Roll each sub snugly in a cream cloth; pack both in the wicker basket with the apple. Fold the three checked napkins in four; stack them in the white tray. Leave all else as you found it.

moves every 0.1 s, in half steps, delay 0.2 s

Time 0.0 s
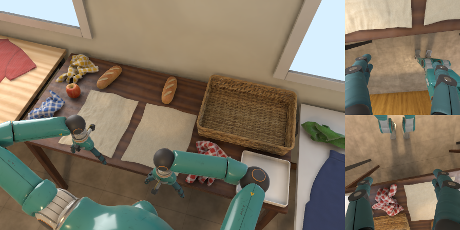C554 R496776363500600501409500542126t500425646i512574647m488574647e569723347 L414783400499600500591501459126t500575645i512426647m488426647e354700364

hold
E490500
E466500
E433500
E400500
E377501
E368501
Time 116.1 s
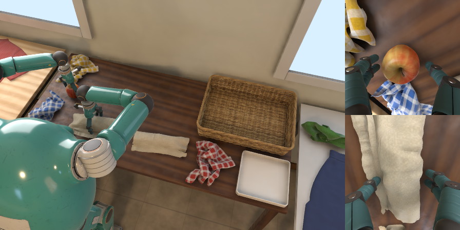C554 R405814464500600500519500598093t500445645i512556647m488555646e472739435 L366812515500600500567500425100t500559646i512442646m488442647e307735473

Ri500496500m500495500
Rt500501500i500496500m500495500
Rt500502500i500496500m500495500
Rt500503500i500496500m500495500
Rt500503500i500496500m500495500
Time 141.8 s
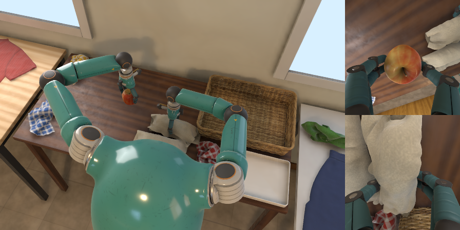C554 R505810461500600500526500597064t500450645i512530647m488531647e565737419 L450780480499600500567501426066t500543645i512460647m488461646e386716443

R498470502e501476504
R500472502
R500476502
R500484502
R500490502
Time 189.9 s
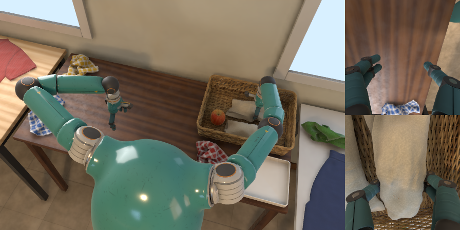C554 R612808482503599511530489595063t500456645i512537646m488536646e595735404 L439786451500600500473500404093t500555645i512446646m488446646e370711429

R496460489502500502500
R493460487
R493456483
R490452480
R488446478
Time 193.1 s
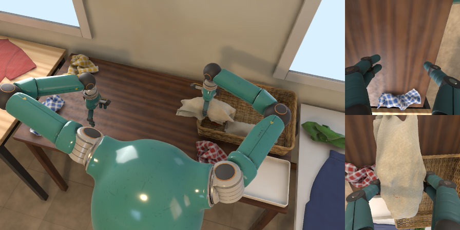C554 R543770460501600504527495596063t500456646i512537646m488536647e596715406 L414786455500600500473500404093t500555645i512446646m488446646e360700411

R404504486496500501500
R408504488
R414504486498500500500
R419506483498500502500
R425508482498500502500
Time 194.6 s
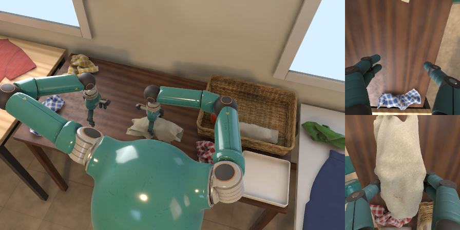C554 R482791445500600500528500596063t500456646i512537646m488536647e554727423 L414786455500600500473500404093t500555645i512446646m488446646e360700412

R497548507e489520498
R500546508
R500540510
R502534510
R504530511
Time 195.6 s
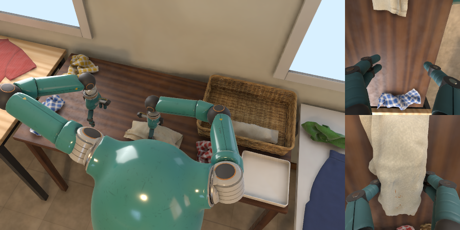C554 R482814450500600500528500596063t500456646i512536646m488536646e549739421 L414786455500600500473500404093t500555645i512446646m488446646e360700411

hold
hold
hold
hold
Rt500502501i500501501m500502501
Rt500492501i500514501m500515501
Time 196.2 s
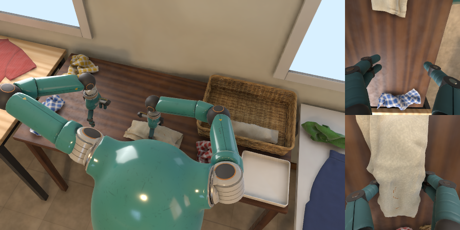C554 R482814451500600500527500596063t500455646i512536646m488535646e548740421 L414786455500600500473500404093t500555645i512446646m488446646e360700412

Rt500485500i500522500m500523500
Rt500484499i500521499m500522499
hold
hold
Rm500502500
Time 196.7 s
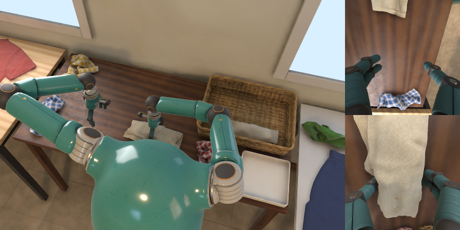C554 R482815451500600500528500596098t500441646i512556647m488557647e548740421 L414786455500600500473500404093t500555645i512446646m488446646e360700411

hold
hold
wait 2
R500492500
R500480500
R500468500
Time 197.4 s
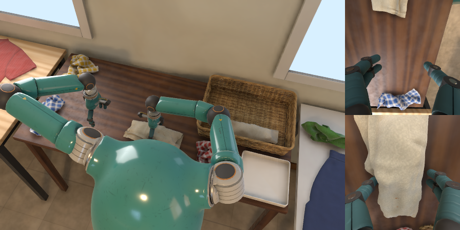C554 R482815451500600500528500596104t500439645i512560646m488560647e548740421 L414786455500600500473500404093t500555645i512446646m488446646e360700411

R500460500
R500458500
R500458500
R504458497e509470506 L504500499
R511456492 L514500497
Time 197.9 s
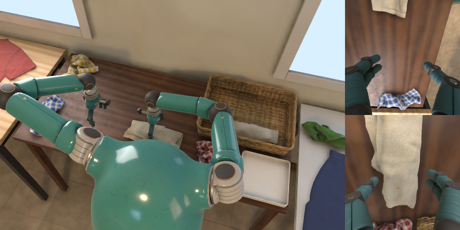C554 R482806451500600501528500596104t500439645i512560646m488560647e550736422 L414786455500600500473500404093t500555645i512446646m488446646e360700411

R529454480 L533500493
R546452464 L557500487
R564454453 L578498483e527524552
R577458446 L589500478
R581466445 L593500478
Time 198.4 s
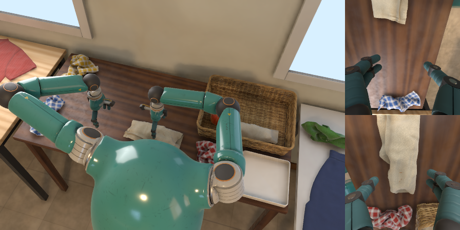C554 R487794447500600501527499596104t500439645i512560646m488560647e558728423 L421786454500600500473500404093t500555645i512446646m488446646e362703416

R581478447 L591502476
R577488454 L585498477500500500500
R574496461 L579498476
R575500465 L577500477
R579500466e572486453 L579500478
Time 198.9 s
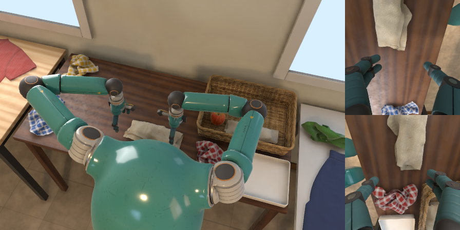C554 R508786433500600501527499596104t500439645i512560646m488560647e581724415 L445786448500600500473500404093t500555645i512446646m488446646e374713433

R581500468 L579500478
R579500468498500500500 L577500477
R564500475 L564500481
R548500482 L544500487
R525500491 L523500493
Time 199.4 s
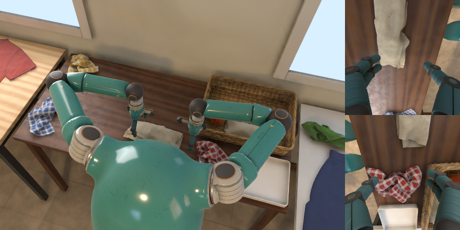C554 R530786424500600501527499596104t500439645i512560646m488560647e601721402 L466786442500600500473500404093t500555645i512446646m488446646e392721447

Le511496504
hold
hold
B500501500
B499504500
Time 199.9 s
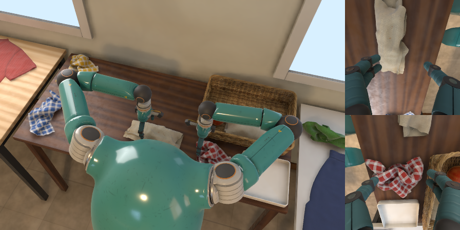C554 R536786422499600501527500596104t500439645i512560646m488560647e606720396 L472786440500600500473500404093t500555645i512446646m488446646e399722450

B498510500
B496518501
L496502501500500500500 B495525501
B494530500
B493532500
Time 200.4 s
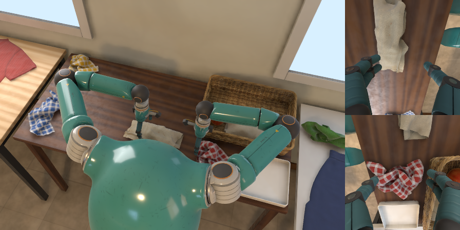C554 R534786422499600500527500596104t500439645i512560646m488560647e602720397 L470786440500600500473500404093t500555645i512446646m488446646e395722450

B492533501
B493533501
B494530501
B495526500
B495520500
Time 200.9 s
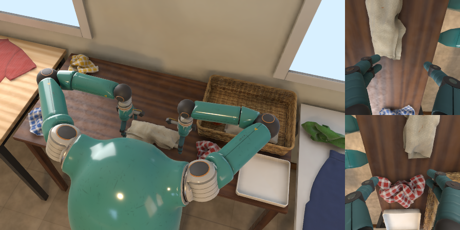C554 R516786423500600500527500596104t500439645i512560646m488560647e584720398 L452786441500600500473500404093t500555645i512446646m488446646e377722451

B497514500
hold
hold
hold
hold
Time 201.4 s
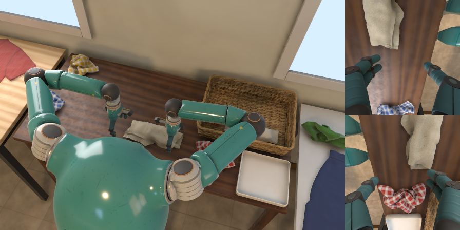C554 R504786424500600500527500596104t500439645i512560646m488560647e575720399 L440786442500600500473500404093t500555645i512446646m488446646e367722452

hold
hold
hold
hold
R500502502t500508500i500493500m500493500 L502502502t500493500i500509500m500507500
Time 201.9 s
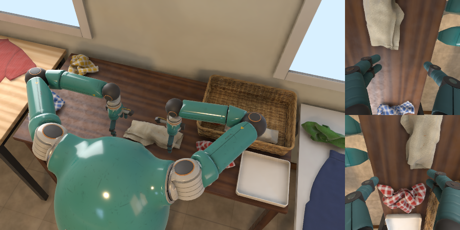C554 R505786424500600500527500596104t500439645i512560646m488560647e575720399 L441786442500600500473500404093t500555645i512446646m488446646e368722452

R498506502t500514500i500487500m500488500 L502506502t500488500i500514500m500512500
R497510505m500488500 L503510504i500514500m500512500
R497512507i500488500m500488500 L503512506t500492500i500513500m500512500
R497514507i500488500m500488500 L505512505t500496500i500513500m500512500
R497514507t500503500i500488500m500488500 L505514505t500496500i500512500m500512500
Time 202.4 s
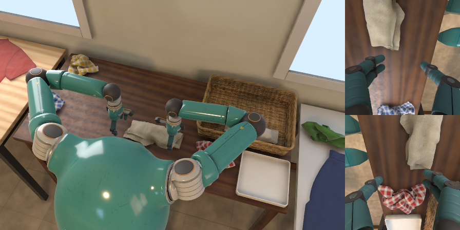C554 R504787425500600500527500596087t500448645i512552646m488553647e574721399 L441787442500600500473500404077t500548645i512455646m488454646e368723452

R497512507t500505500i500488500m500488500 L503514506t500494500i500511500m500512500
R497512507t500508500i500488500m500488500 L503514506t500488500i500504500m500506500
R495514507t500509500i500488500m500488500 L505512505t500488500i500504500m500505500
R495514507t500512500i500495500m500495500 L505512505t500489500m500504500
R497512507t500512500i500495500m500495500 L505512505t500499500i500504500m500504500
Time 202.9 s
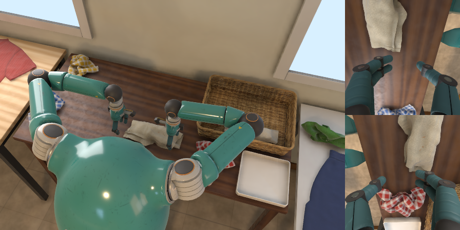C554 R504790426500600500527500596063t500455645i512535646m488536647e573723400 L442790444500600500473500404052t500539645i512472646m488470647e369725452

R497512507t500512500m500497500 L505514505t500498500i500502500m500502500
R497514507t500501500i500496500m500495500 L505514505t500498500i500501500m500501500
R497514507t500502500i500499500m500498500 L503512506t500493499i500502500m500503499
R497512507t500502500i500498500m500498500 L503512506t500499500i500500501m500501500
R497512507t500507499i500496499m500497499 L505514505t500497500i500503500m500503500
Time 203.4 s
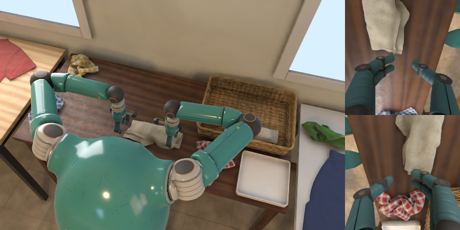C554 R503794429500600500527500596037t500472645i512525646m488526647e572726402 L444794445500600500473500404037t500529645i512475646m488475646e370727453

R497514507t500501500i500499500m500499500 L505514505t500501501i500499501m500499501
R497514507t500501500i500501500m500501500 L505512505i500499500
R497512507 L503512506t500501500m500498500
R497512507 L503512506
R495512507 L505514507
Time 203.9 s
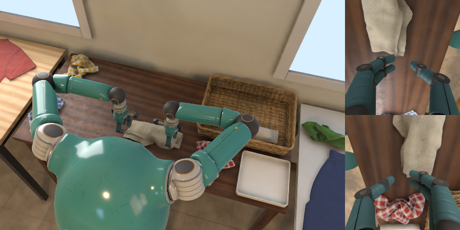C554 R502798430500600500527500596032t500474645i512523646m488523646e571728402 L445798447500600500473500404033t500526646i512476647m488476647e372729453

R495514507i500501500 L505512507
R497512507 L503510506
R499508504 L502508502
hold
hold
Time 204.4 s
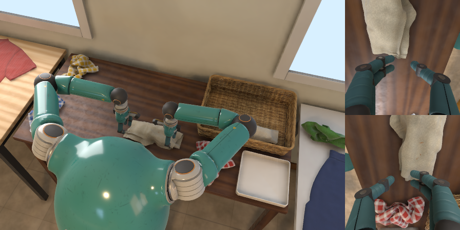C554 R501801432500600500527500596033t500474645i512525646m488525646e569730403 L446801449500600500473500404034t500526645i512475647m488475647e373731453

hold
hold
hold
R502500500
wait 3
R498510498t500501500m500499500 L501512504t500499500i500501500m500501500
R496520499t500504499i500497499m500497499 L503524506t500495499i500504499m500504499
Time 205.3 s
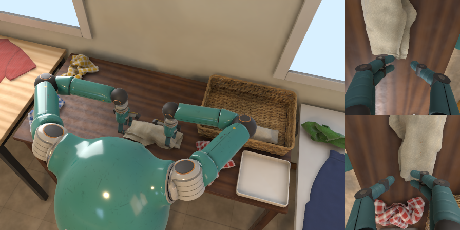C554 R501802432500600500527500596034t500474645i512525646m488525646e569731403 L446802448500600500473500404034t500526645i512475647m488475647e373732453

R492530500t500501500i500499500m500499500 L505536507t500499500i500501500m500501500
R490536500t500504499i500497499m500497499 L507540507t500496499i500503499m500503499
R493536497t500501501i500498501m500499501 L505540505t500499500i500501500m500500501
R496530499t500501500i500499500m500499500 L503534504t500496499i500503499m500503499
R498526500t500504499i500497500m500497500 L500528502t500500501i500500501m500500501
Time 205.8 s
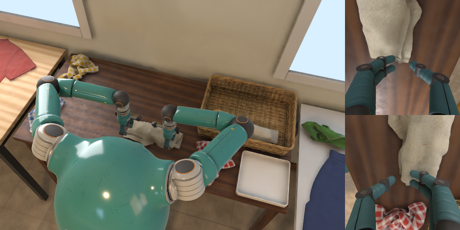C554 R500808432500600500527500596030t500476645i512523646m488523646e568735404 L447808450500600500473500404030t500524645i512477646m488477646e374736453

R500524500t500501500i500499500m500499500 L500524500t500497500i500502500m500503500
R500520500t500500501 L500520500t500502501i500499501m500500501
R500516500t500498501e496502503 L500514500
R500512500 L500510500m500499500
R500506500
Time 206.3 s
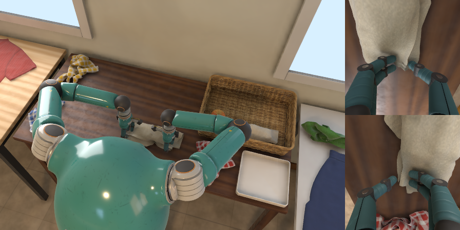C554 R499814432500600500527500596025t500479645i512521646m488521646e566739404 L447815450500600500473500404025t500521645i512479646m488479646e375740452

Ri500501501 L500502500
R500502500
hold
hold
hold
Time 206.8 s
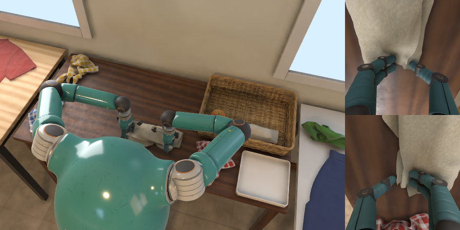C554 R499816432500600501527500596027t500477646i512521647m488521646e566739404 L447817450500600500473500404028t500523645i512479646m488478647e376741452

hold
Rt500505500i500495500m500496500 Lt500495500i500504500m500505500
hold
Rt500505500i500495500m500496500 Lt500495500i500505500m500505500
Rt500505500i500494500m500496500 Lt500495500i500504500m500505500
Rt500505500i500494500m500496500 Lt500495500i500504500m500505500
Rt500505500i500494500m500496500 Lt500495500i500504500m500505500
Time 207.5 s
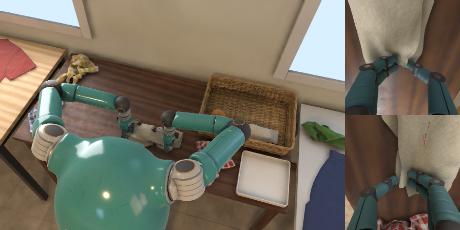C554 R499816432500600501527500596018t500482646i512517647m488517646e566739404 L447817450500600500473500404019t500518645i512482646m488483647e375741452

Rt500505500i500494500m500495500 Lt500495500i500504500m500505500
Rt500505500i500494500 Lt500495500i500504500m500505500
Rt500505500i500494500m500495500 Lt500495500i500504500m500505500
Rt500505500i500494499m500495500 Lt500495500i500504501m500505500
Rt500506500i500493499m500495500 Lt500495500i500504501m500505500
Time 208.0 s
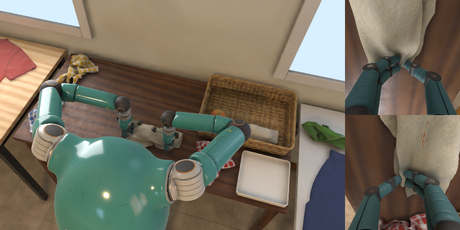C554 R499816432500600500527500596004t500489646i512509647m488512646e566739404 L447817450500600500473500404005t500511645i512488646m488490647e375741452

Rt500506500i500493499m500495500 Lt500495500i500504500m500505500
Rt500506500m500494500 L500502500t500495500i500505500m500506500
Rt500501499i500496499m500494499 Lt500494500i500506500m500506500
Ri500497498m500493499 Lt500498499m500506499
R500504500t500506497i500495498m500496498 Li500507499
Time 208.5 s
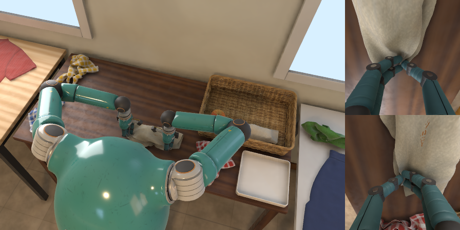C554 R499816432500600500527500596000t500493647i512506648m488508648e566739404 L447817450500600500473500404000t500506646i512492647m488494648e376740452

Rt500510496i500493497m500494497 Lt500493497i500505498m500507497
Rt500512496i500492497m500493497 Lt500489496i500506497m500509496
Rm500493497 Lt500488495i500506497
Li500507497m500509496
hold
R500504498
hold
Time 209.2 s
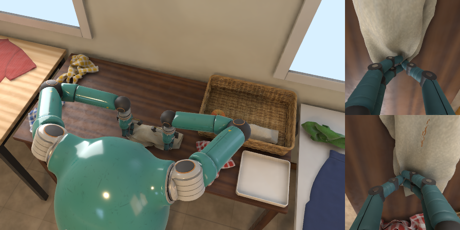C554 R499816432500600501527500596000t500494647i512506648m488507648e566739404 L448817450500600500473500404000t500506647i512493647m488496648e376740452

hold
hold
R500504498
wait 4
R501496494500500500500 L499496496502500500500
R500486490502500500500 L497486493504500499500
R502474491506500499500 L496472491506502499500
R502466491508500498500 L498464490507500497500
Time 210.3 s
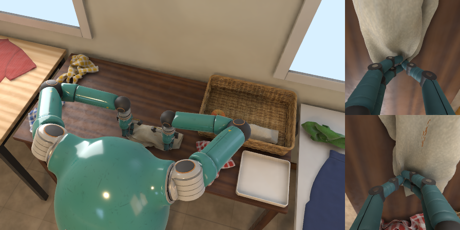C554 R499816431500600501527499596000t500494647i512505648m488507648e566739404 L447817450500600500473500404000t500506647i512493647m488496648e375740452

R503464493507500497500 L498462492507500497500
R504464497506500497500 L499462496506500499500
R505464505 L501460504
R506462511 L502460510
R507462515 L505460513
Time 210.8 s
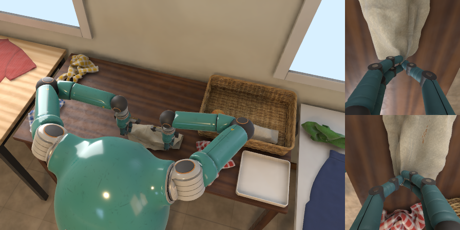C554 R500808430502600506527493596000t500494647i512505648m488507648e568734403 L447809448502600506473506404000t500506647i512493647m488496648e373736452

R507464517 L505462515
R508470521 L505468517
R508476523498500500500 L506474519498500500500
R507478527496500501500 L507478523496500501500
R508478529496500501500 L507480527496500501500
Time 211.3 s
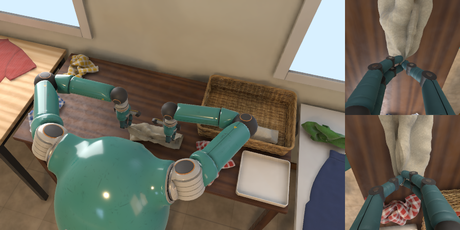C554 R502797434502600507527493596000t500494647i512505648m488507648e570728403 L448797452502600507473507404000t500506647i512493647m488496648e373730454

R510482531496500501500 L508482531496500503500
R511484537496500501500 L510482533496500503500
R512486540494500501500e491486508 L511486537494500501500
R512490540e492486510 L512488540
R511494535498500500500 L509492535498500500500
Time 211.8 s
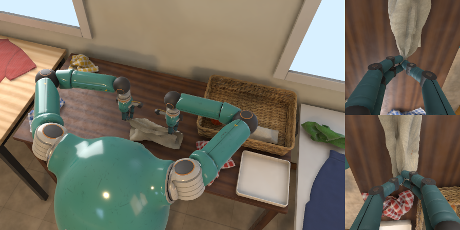C554 R504792442501600503527497596000t500494647i512505648m488507648e569725405 L450792459500600503473503404000t500506647i512493647m488496648e376726455

R507498525498500500500 L507498523498500500500
R505496513 L505498513
R501498504
hold
hold
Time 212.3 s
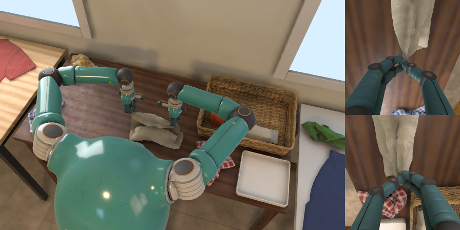C554 R506790449500600500527500596000t500494647i512505648m488507648e567723407 L452790467500600500473500404000t500506647i512493647m488496648e379726456

L500500500
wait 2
R502496498 L498494498
R501488496502500500500 L497486493502500500500
R502480491506500499500 L493480487506500499500
R501478485508500498500 L492478479508500498500
R498484480508500498500 L491484473508500498500
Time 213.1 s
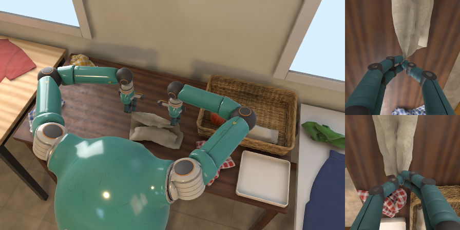C554 R506788449500600502527498596000t500494647i512505648m488507648e568722406 L452788466501600502473502404000t500506647i512493647m488496648e378725456

R495494476508500498500 L490494469508500498500
R492502471508500498500 L489504465508500498500
R489508463507500497500 L489508463507500497500e485496495
R488510460507500497500 L488512461507500497500
R488512458508500498500 L488512461508500498500
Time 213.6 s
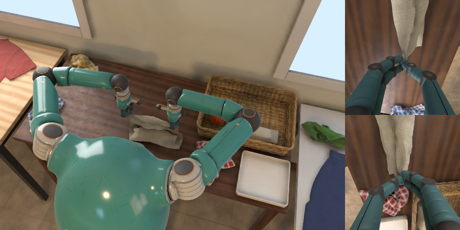C554 R506785444502600509527491596000t500494647i512505648m488507648e570720404 L449785459502600509473509404000t500506647i512493647m488496648e374723455

R490514459508500498500 L488514461508500498500
R491514463508500498500 L491514465508500498500
R490516467508502498500 L492518469507500497500
R490520471508500498500 L492520471506500497500
R491524473506500497500 L490522471506500499500
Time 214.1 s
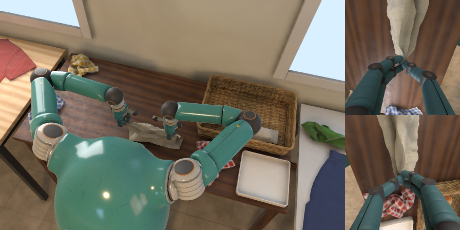C554 R503789432504598517527482595000t500494647i512505648m488507648e572723402 L446789448505598517474518405000t500506647i512493647m488496648e371724454

R491526473506500497500e493516503 L493526473508500498500
R493528473506500499500e494518503 L493530475508500498500
R493530475508500498500e494524501 L493532475506500499500
R494532479506500499500 L494530479506502499500
R495522487506500499500 L497520486
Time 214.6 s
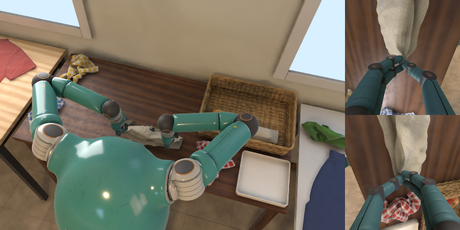C554 R501795426506597523527476593000t500494647i512505648m488507648e570727403 L445795442506597523474524406000t500506647i512493647m488496648e371730453

R498516490 L498516490502500498500
hold
hold
hold
hold
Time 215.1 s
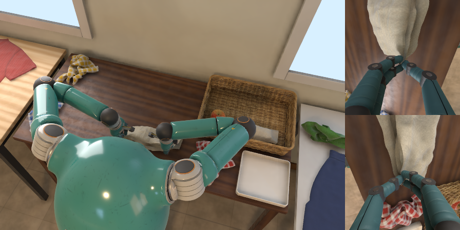C554 R500800423507596527526473592000t500494647i512505648m488507648e569733403 L444800438508596526474527407000t500506647i512493647m488496648e371735452

hold
L500500502
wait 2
L500502500
R499506496 L499506496
R499512494 L498512492
R496520491 L498520490
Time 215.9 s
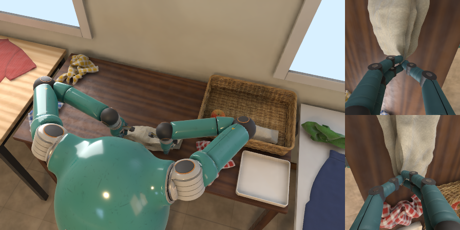C554 R500800423507596527526473592000t500494647i512505648m488507648e569732403 L444801439508596526474527407000t500506647i512493647m488496648e371735452

R496526489 L496526489
R498528488 L496528491
R498528492 L498526492
R499528496498500500500 L499528496498500502500
R500528500496500501500 L500530500496500503500
